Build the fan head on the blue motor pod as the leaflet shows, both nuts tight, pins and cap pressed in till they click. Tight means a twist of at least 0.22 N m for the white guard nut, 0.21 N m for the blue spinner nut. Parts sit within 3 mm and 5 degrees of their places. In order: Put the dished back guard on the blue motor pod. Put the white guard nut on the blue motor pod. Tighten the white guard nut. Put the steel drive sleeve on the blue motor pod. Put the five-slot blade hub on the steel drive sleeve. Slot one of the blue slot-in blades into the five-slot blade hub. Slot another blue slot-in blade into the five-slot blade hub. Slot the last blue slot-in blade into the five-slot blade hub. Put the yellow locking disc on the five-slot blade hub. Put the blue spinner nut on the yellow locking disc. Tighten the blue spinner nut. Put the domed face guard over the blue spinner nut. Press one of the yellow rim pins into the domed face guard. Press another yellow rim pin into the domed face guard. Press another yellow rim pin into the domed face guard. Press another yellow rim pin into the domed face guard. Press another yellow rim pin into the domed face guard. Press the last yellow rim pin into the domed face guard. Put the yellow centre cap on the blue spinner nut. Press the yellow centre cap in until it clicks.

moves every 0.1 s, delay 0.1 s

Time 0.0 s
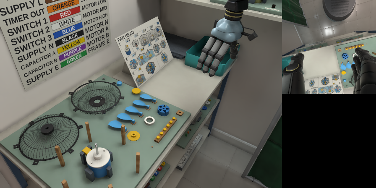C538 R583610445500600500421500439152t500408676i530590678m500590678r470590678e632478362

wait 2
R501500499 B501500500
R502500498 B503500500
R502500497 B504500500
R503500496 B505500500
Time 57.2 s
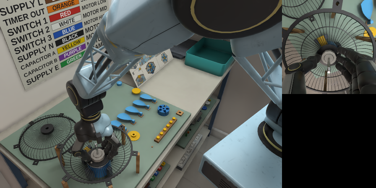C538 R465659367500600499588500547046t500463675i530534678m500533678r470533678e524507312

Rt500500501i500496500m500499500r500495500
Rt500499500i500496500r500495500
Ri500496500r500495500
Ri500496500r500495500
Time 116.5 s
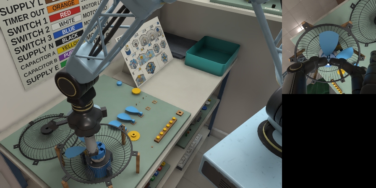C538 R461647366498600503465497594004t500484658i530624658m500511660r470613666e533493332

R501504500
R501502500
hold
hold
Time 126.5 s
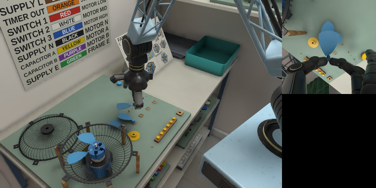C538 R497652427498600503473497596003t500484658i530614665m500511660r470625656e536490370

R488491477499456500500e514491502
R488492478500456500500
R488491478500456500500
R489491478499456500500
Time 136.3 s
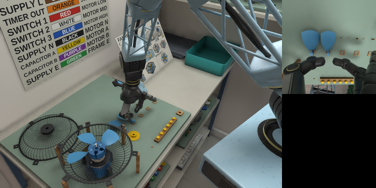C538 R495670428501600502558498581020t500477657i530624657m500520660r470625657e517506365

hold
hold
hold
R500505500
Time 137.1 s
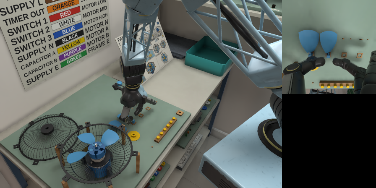C538 R495675428501600502558497581020t500477657i530624657m500520660r470625657e515508368

R501510500
hold
hold
hold
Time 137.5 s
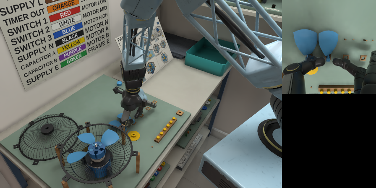C538 R495679428501600502558497581020t500477657i530624657m500520660r470625657e513511370

hold
R499501500t500502500m500498500
Rt500505500m500495500
R500501500
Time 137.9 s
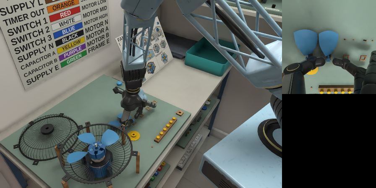C538 R495679428501600502558498581018t500478657i530624657m500520660r470625657e513511370

Rt500504500m500495500
Rt500503500m500495500
Rt500503500m500495500
Rt500503500m500495500
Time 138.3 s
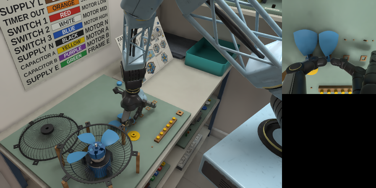C538 R495679428501600502558498581007t500483658i530624657m500513660r470625657e513511371

Rt500499500m500498500
Rt500501499i500499501m500497498r500499500
Rt500502498i500496503m500495497r500497503
Ri500494505m500496497r500494505
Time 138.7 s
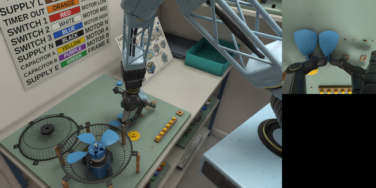C538 R495679428501600502558498581005t500483658i530624658m500511660r470623658e513511370

Rt500503499i500494505m500496498r500492506
Ri500492506r500495504
Rt500504499i500492506m500495498r500499501
Ri500505496
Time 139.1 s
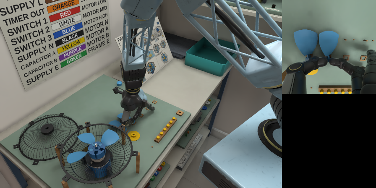C538 R495679428501600502558498581004t500484657i530615665m500511659r470613667e513511370

Ri500506496
Rm500494497r500502498
Rt500503498i500503497r500502498
hold
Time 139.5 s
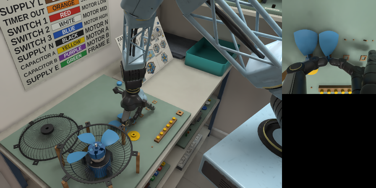C538 R495679428501600502558498581004t500484658i530620661m500511660r470614666e513511370

Ri500503498r500502498
Ri500505495r500502498
hold
hold
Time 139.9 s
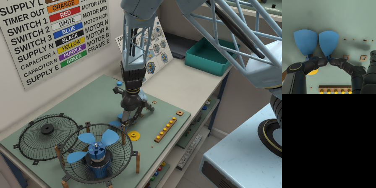C538 R495679428501600502558498581004t500484658i530624658m500511660r470610669e513511370

hold
R500492500
R500482499500499500500
R499468496500496500500
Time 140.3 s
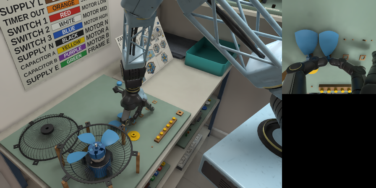C538 R494677428501600502558498582004t500484658i530625655m500511660r470609670e514510370

R496459491500491500500
R490453480500480500500
R486452469500469499500
R482458462500462499500e532472471
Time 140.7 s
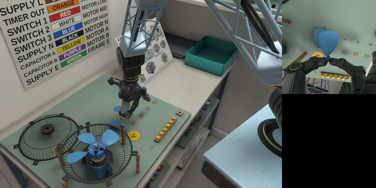C538 R492659421500600503539498592004t500484658i530626655m500511660r470609670e523499361

R480465457500458499500e530476477
R478472455500456499500e528480483
R479475456499455499500e526483488
R479477456499456500500e523486492
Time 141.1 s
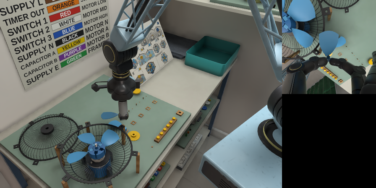C538 R484645403498600503478497597004t500484658i530626655m500511660r470609670e537488351

R478477456499456500500
R479478455499456500500
R480479456500457500500
R479483457500458500500
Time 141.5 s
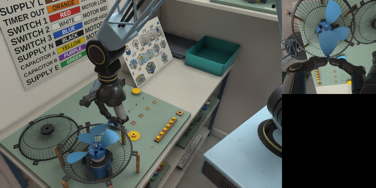C538 R475635384497600501422497563004t500484658i530626655m500511660r470609670e547482349

R480489458499459500500
R482502464499464500500
R485513471499470500500
R491525480499480500500e479512498
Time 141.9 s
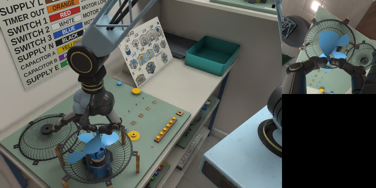C538 R467634366497600500400497505004t500484658i530626655m500511660r470609670e547482348

R495532489499490500500e477514498
R499529496500496500500e480512501
R500520500e486508503
R500510500e493504502
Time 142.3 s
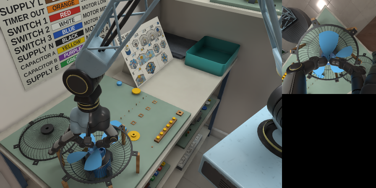C538 R465645363497600499400497495004t500484658i530626655m500511660r470609670e540486347

Re498502501
hold
R501499501
hold
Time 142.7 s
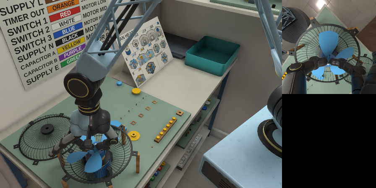C538 R465646363497600499400497495004t500484658i530626655m500511660r470609670e538488348

hold
R500503500499500500500
R500506499
R500506500
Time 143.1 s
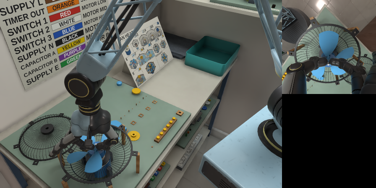C538 R465647363497600499400497496004t500484658i530626655m500511660r470609670e538488348

R500504500
R500502500
hold
hold
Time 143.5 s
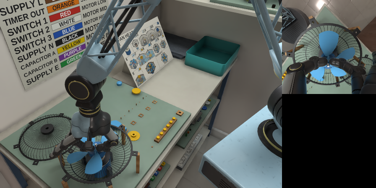C538 R465649363497600498400497495004t500484658i530626655m500511660r470609670e536489349

hold
R501502500
R501505500
R501507500
R500506500
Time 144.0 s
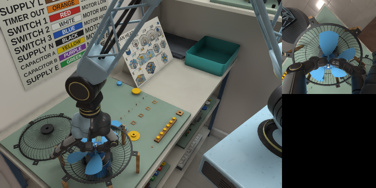C538 R465650363497600498400497495004t500484658i530626655m500511660r470609670e536489349

R500503500
hold
hold
Rt500502499i500499501m500497499r500501499
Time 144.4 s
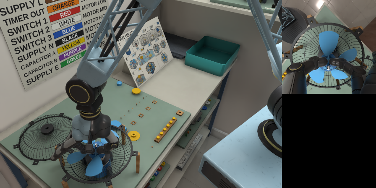C538 R465651363497600498400497495004t500484658i530626655m500511660r470609670e534490349

R500499500t500500499i500501500m500499500r500501500
Rt500499500i500501500m500501500
Ri500499500
R500496500t500498500i500501499m500502500r500501500
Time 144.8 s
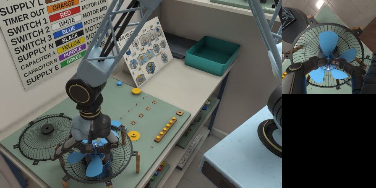C538 R465651363497600498400497495004t500483657i530627655m500511660r470608670e535490349

R501493500t500496500i500499500m500505500r500505496
R505493500t500493500i500499501m500508500r500510493
R509496500t500495500m500507500r500507495
R510499501m500505500r500513489
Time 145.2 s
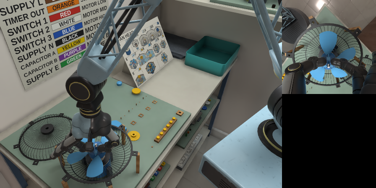C538 R466649363497600498400496495013t500480657i530625656m500516660r470611669e537488349

R510501501r500509492
R507505501r500507494
R503508500r500504497
R500509500
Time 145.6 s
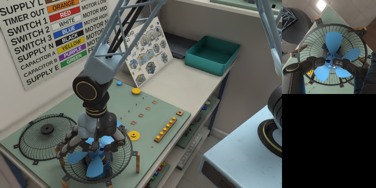C538 R470650363496600498400496495020t500477657i530625657m500520660r470623659e538487349

R500506500
R500503501
R500501500
R500493500r500501499
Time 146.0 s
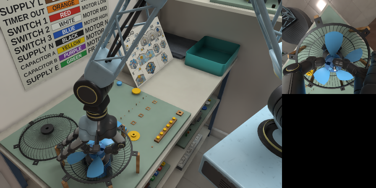C538 R470652363497600498400496495020t500477657i530625657m500520659r470624658e536489349

R501483501m500501502
R502471504500503500500m500500501
R503464507500508500500
R505468514500518500500e523487493
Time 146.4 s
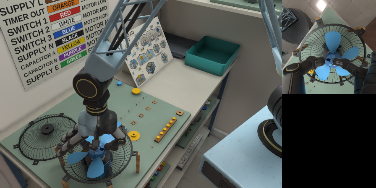C538 R470646364496600499400496497021t500477657i530625657m500521660r470623658e541485349

R508478523500527500500
R510490530500535499500
R511499535500541499500
R512508537500543499500
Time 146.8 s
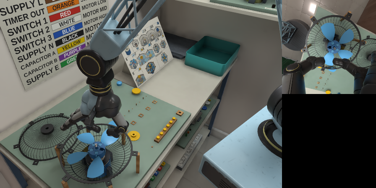C538 R473636374496600500409497541021t500477657i530625657m500521660r470623658e548481348

R513512537501543500500
R513514537501542500500
R513514536500542500500e481511497
R513514536500543499500e479512497
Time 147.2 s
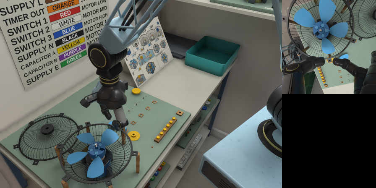C538 R478640388497600501445497584021t500477657i530625657m500521660r470623658e544484348

R513515536501543499500e478514500
R513518537501543500500e475517503
R512523537501542500500
R511532534500539500500
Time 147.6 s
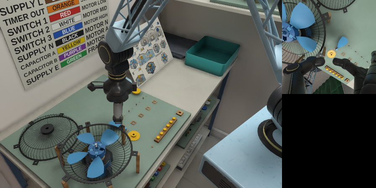C538 R483647404500600502507498600021t500477657i530625657m500520660r470623658e535490348

R510539530500535500500
R508540522501524500500
R505537512501513500500
R502529504501505501500
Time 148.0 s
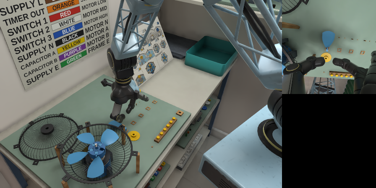C538 R487662417501600501554498584021t500477657i530625657m500520660r470623658e520501354

R501520501
R501509500
hold
R500500500
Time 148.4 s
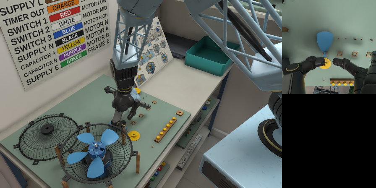C538 R487671418501600502558498581021t500477657i530625657m500520660r470623658e515507358

R500500500
R500501499
R499504497
R498509495
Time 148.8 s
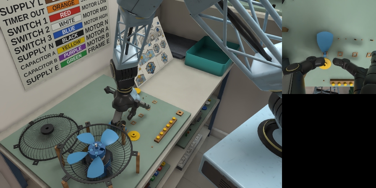C538 R487671418501600502558498581021t500477657i530625657m500520660r470623658e515507358

R497512494
R497513494
R498512496
R500510499
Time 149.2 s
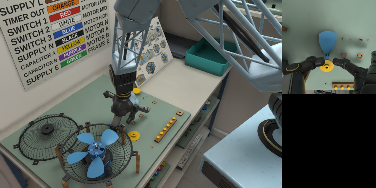C538 R486676415501600502558498581021t500477657i530625657m500520660r470623658e513509359

R500506500e496505500
hold
hold
hold
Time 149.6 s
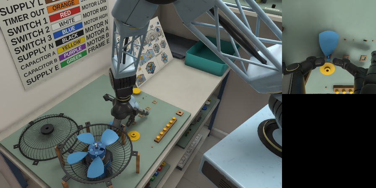C538 R486679415501600502558498582021t500477657i530625657m500520660r470623658e511512359

Rt500502501m500498500
R501501500t500505501m500495500
Rt500505500m500495499
Rt500505500m500494500
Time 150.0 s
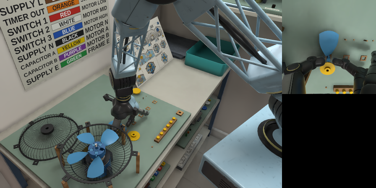C538 R486679415501600502558498581015t500479658i530625657m500518660r470623658e511512359

Rt500504500m500495500
Rt500504500m500495500
Rt500504500m500495500
Rt500500499m500499499
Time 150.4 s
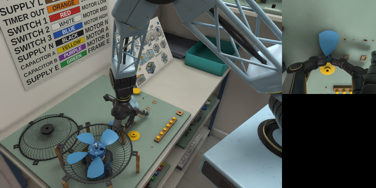C538 R486679415501600502558498581006t500483659i530625657m500512661r470623658e511512359

Rt500501498i500498502m500496497r500500499
Rt500502497i500494505m500495496r500497502
Rt500503498i500493506m500495498r500496503
Ri500492506r500498502
